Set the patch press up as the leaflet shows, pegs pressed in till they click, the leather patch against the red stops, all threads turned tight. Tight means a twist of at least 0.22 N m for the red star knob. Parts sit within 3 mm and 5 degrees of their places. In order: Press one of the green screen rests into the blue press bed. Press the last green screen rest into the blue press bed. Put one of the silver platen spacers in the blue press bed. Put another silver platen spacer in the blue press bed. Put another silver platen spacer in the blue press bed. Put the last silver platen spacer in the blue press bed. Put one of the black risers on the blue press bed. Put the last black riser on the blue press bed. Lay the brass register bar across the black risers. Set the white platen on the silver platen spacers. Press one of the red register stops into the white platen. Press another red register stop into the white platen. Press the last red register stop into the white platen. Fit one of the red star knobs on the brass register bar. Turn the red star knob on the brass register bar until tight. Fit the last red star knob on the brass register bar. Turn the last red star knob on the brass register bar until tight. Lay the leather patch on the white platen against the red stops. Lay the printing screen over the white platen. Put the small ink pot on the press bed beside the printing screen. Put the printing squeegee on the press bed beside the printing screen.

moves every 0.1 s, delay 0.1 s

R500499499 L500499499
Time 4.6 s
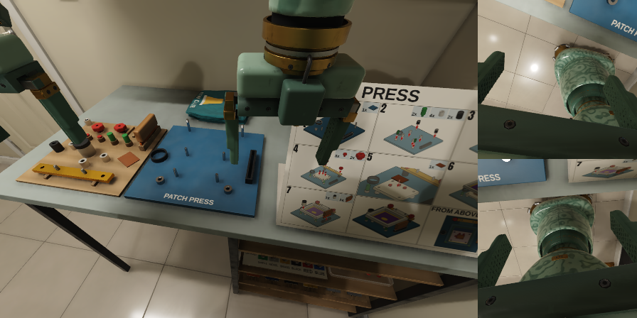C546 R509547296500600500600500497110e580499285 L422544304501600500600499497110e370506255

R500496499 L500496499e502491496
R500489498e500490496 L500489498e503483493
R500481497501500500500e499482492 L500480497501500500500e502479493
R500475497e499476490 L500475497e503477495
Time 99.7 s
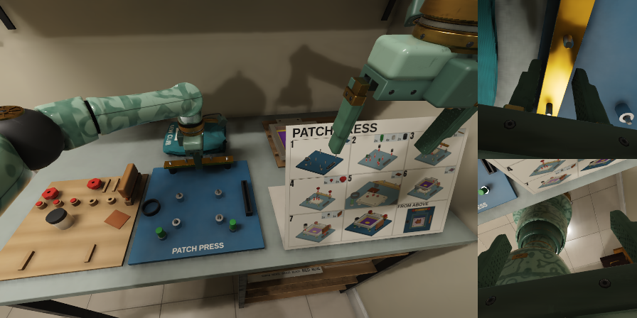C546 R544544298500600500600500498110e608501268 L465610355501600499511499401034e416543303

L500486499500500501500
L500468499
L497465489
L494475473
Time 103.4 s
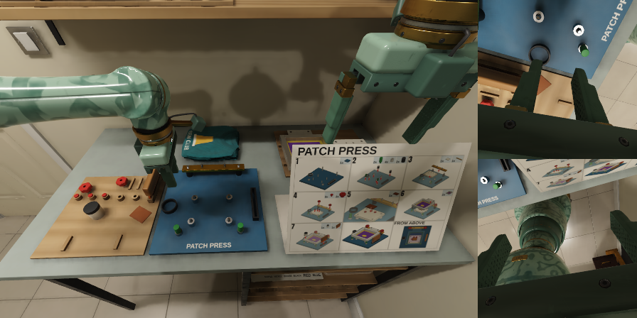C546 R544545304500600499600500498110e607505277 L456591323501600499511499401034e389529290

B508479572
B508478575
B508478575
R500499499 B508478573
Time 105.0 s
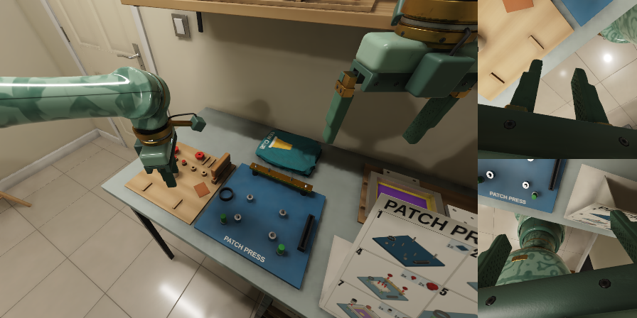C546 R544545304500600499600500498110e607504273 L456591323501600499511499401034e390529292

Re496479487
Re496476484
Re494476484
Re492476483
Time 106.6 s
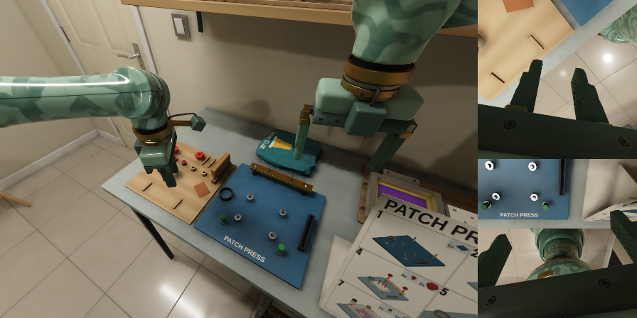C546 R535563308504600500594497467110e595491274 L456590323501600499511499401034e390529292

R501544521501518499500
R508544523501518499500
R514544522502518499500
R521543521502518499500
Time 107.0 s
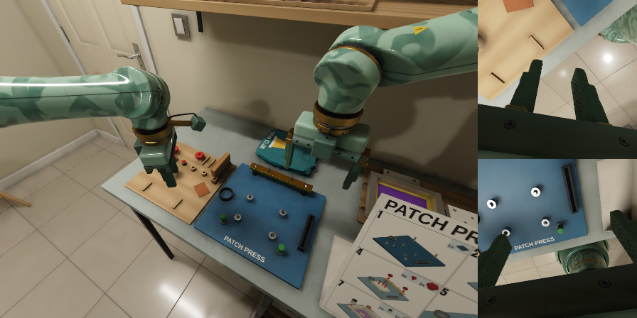C546 R538583317506600500582495442110e593501283 L456590323501600499511499401034e390529292

R528540519502518499500e513528508
R535536516502518498500e521532503
R541533512502518498500e526533497
R545529508502518498500e528530491
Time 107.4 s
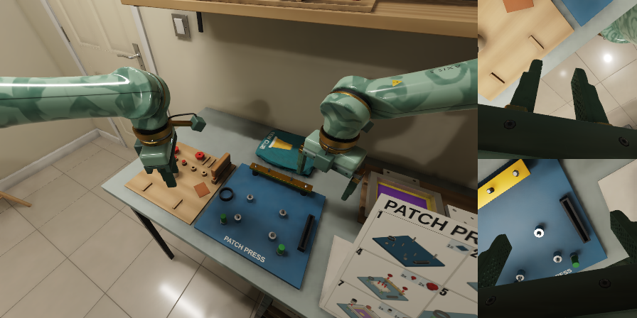C546 R552599324508600500563495422110e601514285 L456591323501600499511499401034e390529292

R547525505502517498500e530527485
R549521502501517498500e530526481 Le500500500
R550518499501517498500e528521478
R551514497501516498500e526517475
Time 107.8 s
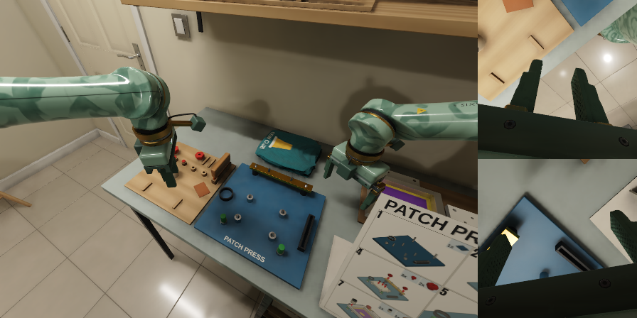C546 R573609325511599499541495409110e613525277 L456591323501600499511499401034e390529292

R552512495501516498500e525517473
R552510493501517498500e522515473
R552508492501517498500e520514472
R552506492501516498500e518511471
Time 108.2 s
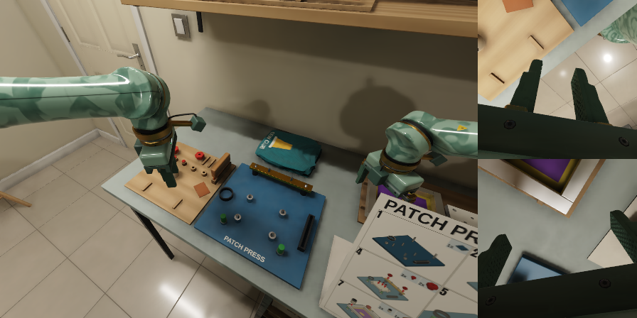C546 R596614322512599497517495402110e623532265 L456591323501600499511499401034e390529292

R552506490501516498500
R552505490501516498500
R552504489501516498500
R552503489501515498500
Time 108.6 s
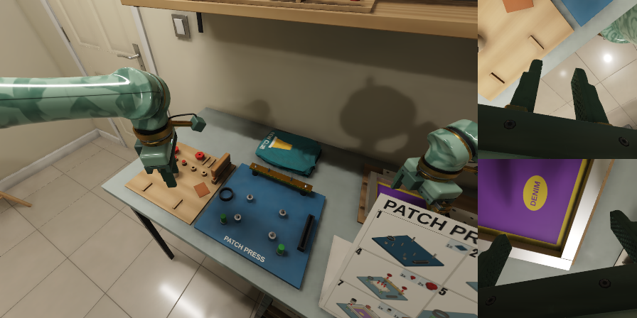C546 R619616317514599495492496400110e628536255 L456591323501600499511499401034e390529292

R551503489501515498500
R551503488501516498500
R552502488501516498500
R552503488501515498500
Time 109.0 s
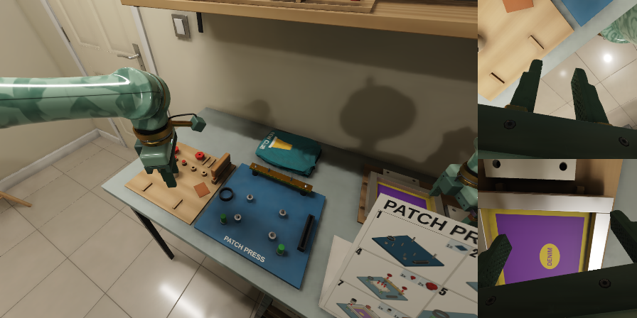C546 R642618312515599493469498405110e631538248 L456591323501600499511499401034e390529292

R550504488501515499500
R546505489501512499500
R539505491501507499500
R530506494500504499500
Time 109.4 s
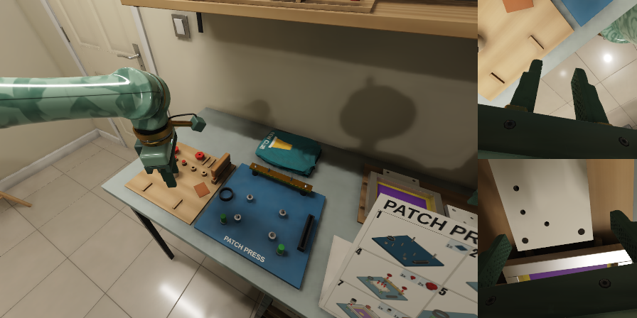C546 R662620307514599492453499412110e631540248 L456591323501600499511499401034e390529292

R521505496500502499500
R511502498
R503500499
hold
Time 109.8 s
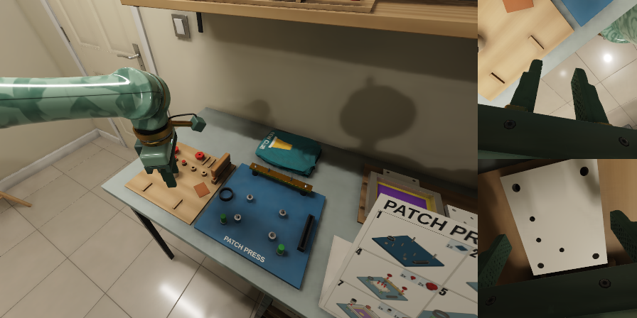C546 R667621306515599491451500413110e630541250 L456591323501600499511499401034e390529292

hold
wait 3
R499500500
hold
hold
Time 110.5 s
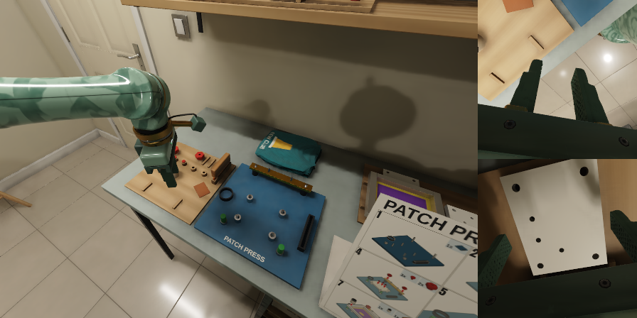C546 R667621306515598491451500413110e630541250 L456591323501600499511499401034e390529292

R500499500
hold
R500500500
R499503499
R499505499
R499505499501501499500
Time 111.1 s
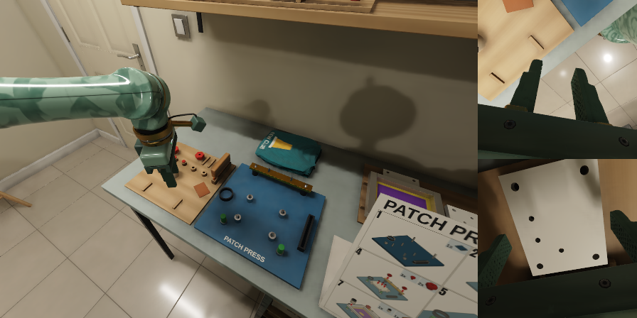C546 R667623306515598491451500413110e630541250 L456591323501600499511499401034e390529292

R499504500
R499505499
R499505500
R499505500
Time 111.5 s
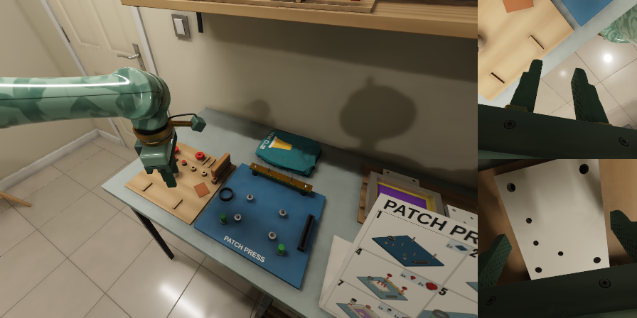C546 R667625306516598492451501413110e630542250 L456591323501600499511499401034e390529292

R499505499501500499500
R499505499
R500504499501500499500
R500504500
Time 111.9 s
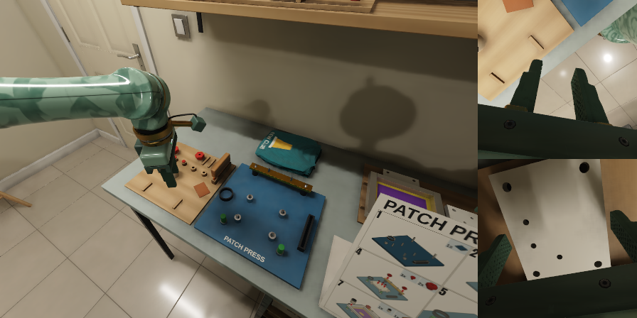C546 R666627306517598493451502413110e630542250 L456591323501600499511499401034e390529292

R500504500
hold
R500500500
R501500501
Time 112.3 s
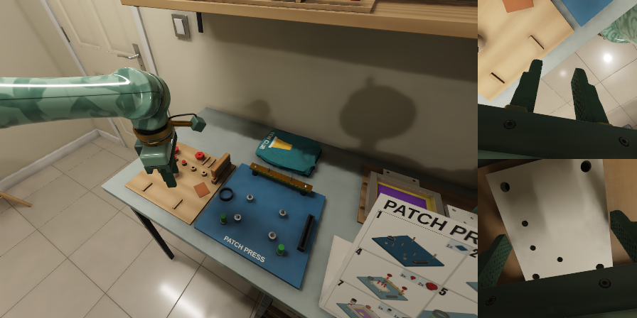C546 R667629306517598493451503413110e630543251 L456591323501600499511499401034e390529292

hold
R501500502
R501501502
R501502502
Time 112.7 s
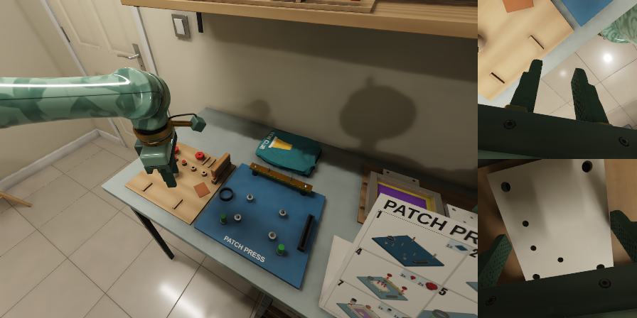C546 R667629307517598493451503413110e629543252 L456591323501600499511499401034e390529292

R501503502501500502500
R501504502501500505500
R501505501502500507500
R501506500502500508500
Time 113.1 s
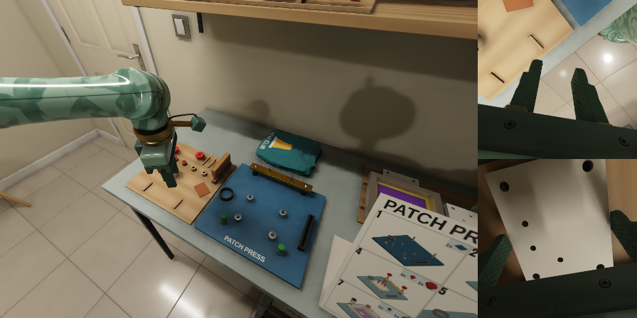C546 R668629308512599496450503413110e629544253 L456591323501600500511499401034e390529292

R501507500502500508500
R500508499501500508500
R500505500501500506500
hold
